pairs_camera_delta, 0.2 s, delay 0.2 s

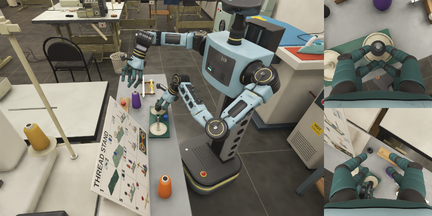R -163 -129 918, -39 85 36, -59 -53 61, 46, tips 19 -31 131, 19 31 131, -19 31 131, -19 -31 131. L -4 -12 1070, -45 57 69, 31 -62 72, 27, tips 19 22 131, 19 -22 131, -19 -7 127, -19 7 127. Base. Camera 754, 1 -76 -66

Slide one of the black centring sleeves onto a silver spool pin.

R: position x=+0 y=+0 z=+0 rotation rx=+0.1 ry=+0.0 rz=+0.0 thumb thumb_x=+0 thumb_y=+0 thumb_z=+0 index index_x=+0 index_y=+0 index_z=+0 middle middle_x=+0 middle_y=+0 middle_z=+0 | L: position x=+0 y=+9 z=+7 rotation rx=+0.0 ry=+0.0 rz=+0.1 grip=-15 thumb thumb_x=+0 thumb_y=-5 thumb_z=-1 index index_x=+0 index_y=+9 index_z=-2 middle middle_x=+0 middle_y=+1 middle_z=+0 ring ring_x=+0 ring_y=-2 ring_z=-1 | base forward=+0 left=+0 turn_left=+0.0
